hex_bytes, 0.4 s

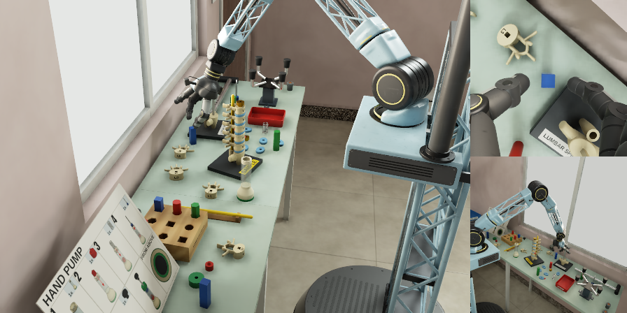R -147 905 1811, -38 91 -14, -41 -4 91, 49, tips 0 -37 176, 30 122 159, 0 35 178, -30 125 157. Camera 1815, 1 51 86, 100 -2 0

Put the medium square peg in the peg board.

7ED81880B800800800AC7800800800800800800800800800800800800
